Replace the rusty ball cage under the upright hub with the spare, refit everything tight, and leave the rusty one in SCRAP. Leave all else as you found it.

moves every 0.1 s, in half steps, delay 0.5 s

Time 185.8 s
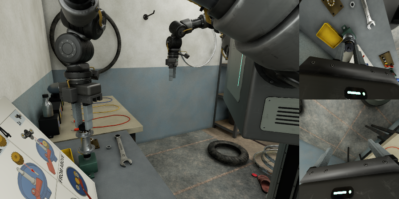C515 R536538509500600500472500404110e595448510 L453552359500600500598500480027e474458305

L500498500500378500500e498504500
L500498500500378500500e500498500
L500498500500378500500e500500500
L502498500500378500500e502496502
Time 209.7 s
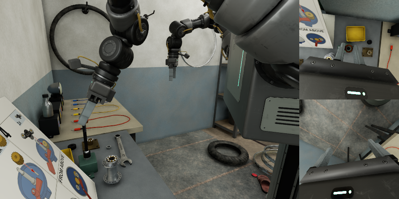C515 R536538509500600500472500404110e595448510 L451543359452587484469500595026e483447321

L431592511500436502500e480612595
L442602510500458502500e479622571
L456604506500478502500e482614547
L472594503
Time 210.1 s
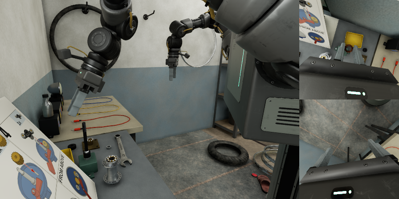C515 R536538509500600500472500404110e595448510 L441545360461587470440500580026e482452332

L486572501
L494550500
L498524502
hold
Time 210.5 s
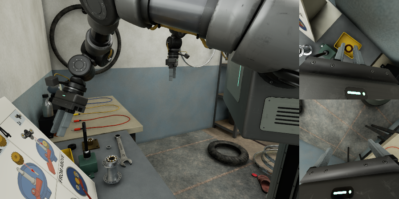C515 R536538509500600500472500404110e595448510 L428565362473587458416500554026e479476348

L500500500
hold
L500502498
L498514498
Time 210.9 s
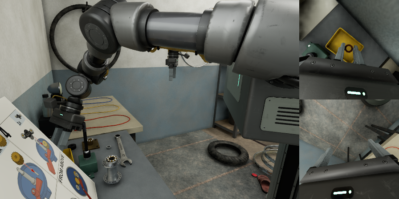C515 R536538509500600500472500404110e595448510 L426576363473587458416500554026e478486350

L498526498
L498530498
L498530498e496532500
L500524500e496528498
L502516500e498522500
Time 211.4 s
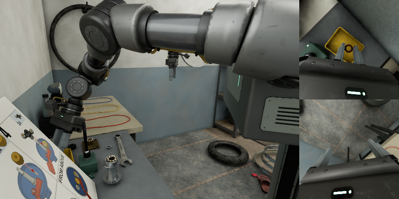C515 R536538509500600500472500404110e595448510 L426577363473587458416500554026e478487350

L500506500e498508498
Le500502500
hold
hold
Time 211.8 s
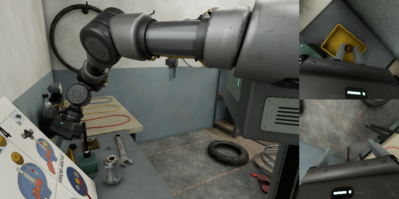C515 R536538509500600500472500404110e595448510 L426584362473587458416500554026e477493350

L500500500500500500508
hold
hold
hold
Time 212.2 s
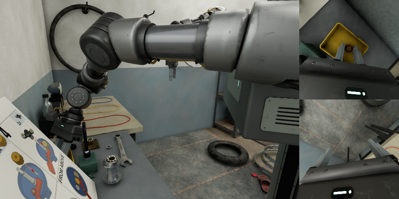C515 R536538509500600500472500404110e595449510 L426584362473587458416500554026e477494350

L500496500
L500482500
L502466500500502500500
L506452508500514500500
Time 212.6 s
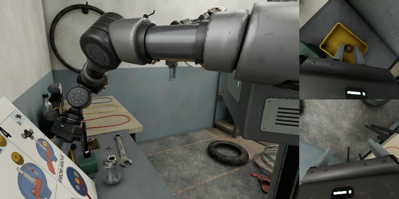C515 R536538509500600500472500404110e595449510 L426585362473587458416500554034e477494350

L509446520500530500507
L522452545500554500500
L533462569500576500500
L543474584500588498500e503446476
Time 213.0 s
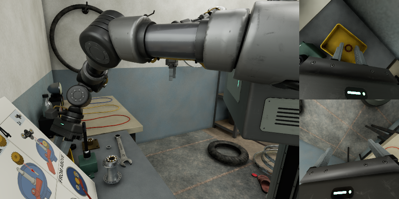C515 R536538509500600500472500404110e595449510 L426581363472587458416500555034e477491349

L546486588500592498500e491478470
L545502584500584500500e487500471
L539514574502570500500e485518475
L528522551502550500500e487522481
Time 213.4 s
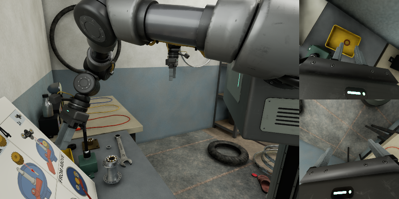C515 R536538509500600500472500404110e595449510 L430571372459586471442500582041e477477345

L515524527500532500500e489522486
L506518510500514500500e494512494
hold
hold
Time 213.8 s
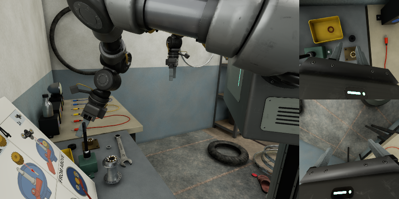C515 R536538509500600500472500404110e595448510 L440571389450586499499500600041e475475340

hold
L500514500
L500528502
L500534502
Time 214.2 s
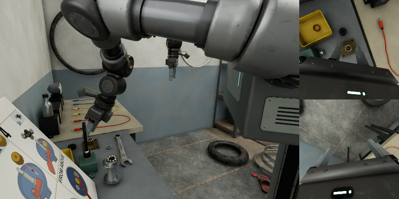C515 R536538509500600500472500404110e595448510 L441574393450586507514500599041e474478339

L500526502
L500514500
hold
hold
hold
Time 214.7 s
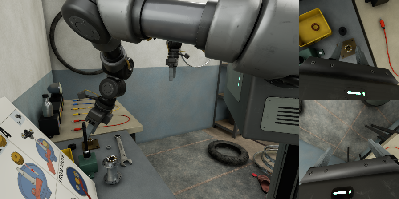C515 R536538509500600500472500404110e595448510 L441578393450586507513500599041e474482340

L500500500500500498482
hold
hold
hold
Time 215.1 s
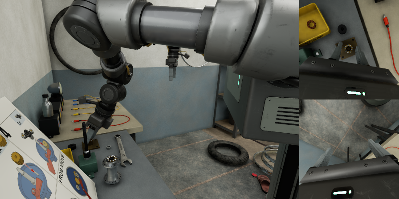C515 R536538509500600500472500404110e595448510 L441581393450586507513500599041e473483340

hold
hold
hold
hold
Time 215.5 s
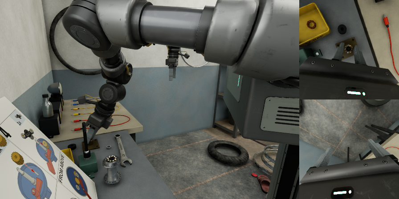C515 R536538509500600500472500404110e595448510 L441581393451587507513500599026e473483340

L500482500
L500462498
L502438490500494500500
L505422478500486500500
L512412458500478500500
L519410441500474500500e515426471
L521414427498472500500e519422465
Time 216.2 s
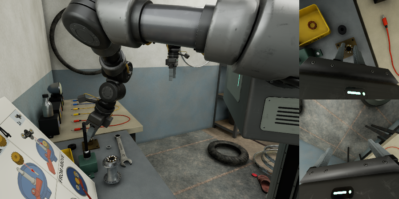C515 R536538509500600500472500404110e595448510 L441577393451587507513500599026e474480339

L523420419498470500500e527416465
L526432415500470500500e526424457
L528444413500472500500e526430455
L523468421498478498500e524446463
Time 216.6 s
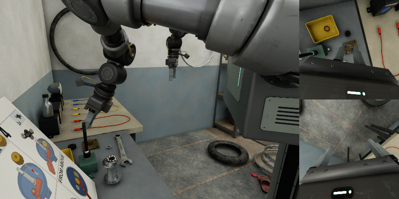C515 R536538509500600500472500404110e595448510 L444559385450587500499499600026e476467334

L519490437498484498500e515468473
L512512460498490498500
L505522482500494500500
L502518494
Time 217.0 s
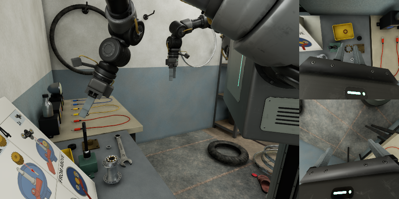C515 R536538509500600500472500404110e595448510 L449544368451586490479499598026e481451325

hold
hold
L500500500
hold
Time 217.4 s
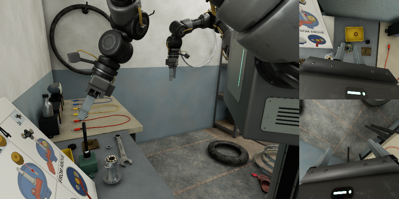C515 R536538509500600500472500404110e595448510 L452545359452587486471500596026e482448321

L500502500
L502506500
L502518500
L500534500
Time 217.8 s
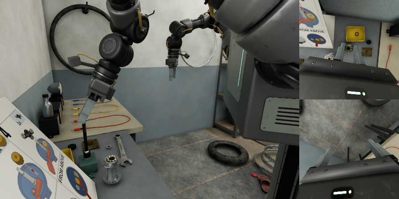C515 R536538509500600500472500404110e595448510 L452546359452587486470500596026e481449321

L500550500
L500560500
L500564500
L500564500
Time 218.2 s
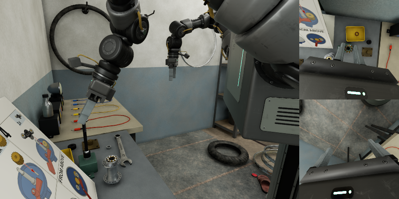C515 R536538509500600500472500404110e595448510 L452548359452587485470500596026e481450322

L500558498500500500500e487542519
L500552498
L502536500
L502522500
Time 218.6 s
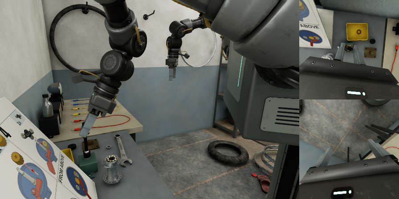C515 R536538509500600500472500404110e595448510 L452560359452587485470500596026e477459325

L500508500
hold
hold
L500502500500500500515
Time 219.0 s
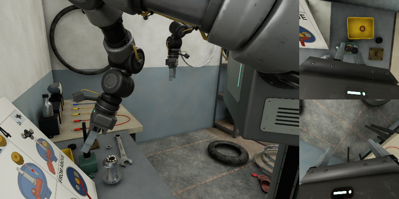C515 R536538509500600500472500404110e595449510 L452571359452587485470500596026e474467328

hold
hold
hold
L506488500
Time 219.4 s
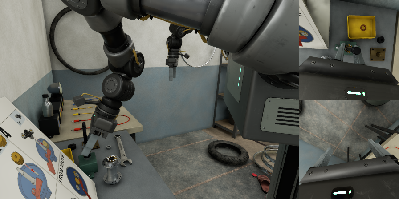C515 R536538509500600500472500404110e595449510 L452572359452586485470500596026e474468329

L516472505500498498500
L532458501504484490500
L548452490509460476500
L559458478517438467513
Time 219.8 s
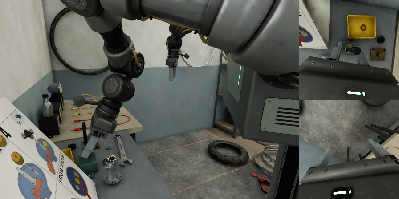C515 R536538509500600500472500404110e595449510 L452572359452586485470500596041e474468329

L566472465526426463500e492482412
L564490457529426465500e487500389
L560506454531430471500e485520377
L546520464527442479500e487534391
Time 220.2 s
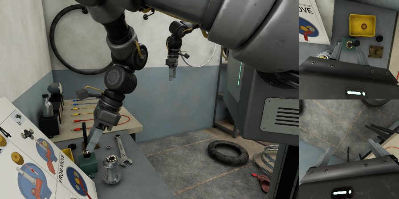C515 R536538509500600500472500404110e595449510 L458564358461590482458500591041e476462326

L529526477521458485500e491534422
L514522491512476491500
L506510496506490496500
hold
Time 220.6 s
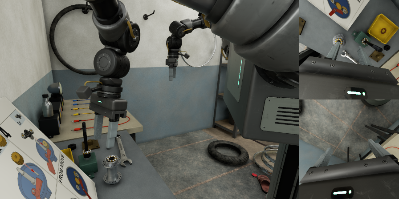C515 R536538509500600500472500404110e595448510 L471561350492599490418499557054e473461305

hold
L500500500
L500508500
L500520500
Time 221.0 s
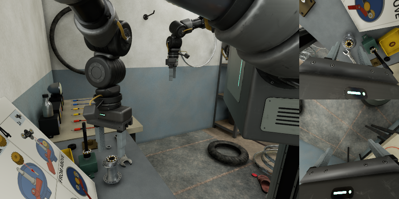C515 R536538509500600500472500404110e595448510 L475565347500600500408500539054e472467293

L500528500
L500526498
L500518498
hold
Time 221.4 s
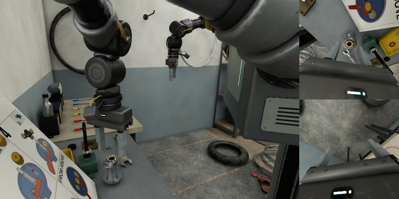C515 R536538509500600500472500404110e595448510 L475566347500600500408500539054e472467293

hold
hold
L498498496
L496500492
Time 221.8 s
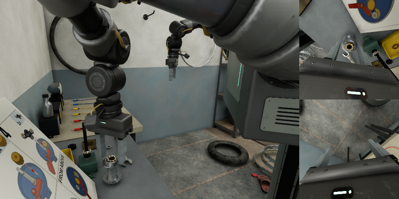C515 R536538509500600500472500404110e595448510 L475571347500600500408500539054e470471294

hold
L500500498
hold
hold
hold
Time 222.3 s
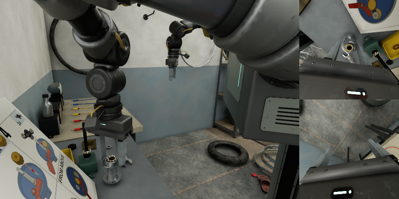C515 R536538509500600500472500404110e595448510 L475571346500600500408500539054e470471293

L500500500500500500460
L500500500500500500460
L500500500500500500460
L500500500500500500460
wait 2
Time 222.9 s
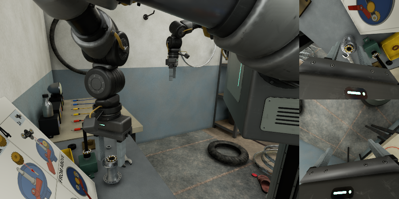C515 R536538509500600500472500404110e595448510 L475571346500600500408500539054e470471293

hold
hold
hold
hold
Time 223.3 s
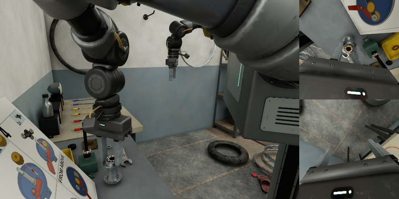C515 R536538509500600500472500404110e595448510 L475571346500600500408500539036e470471293

L500482500500496500500
L498462500500494500500
L494436504500486502500
L488416507500480502500
L477404513500472500500e528436499
L467400521500468498500e530436505
L457400526500464500500
L451406530500464500500
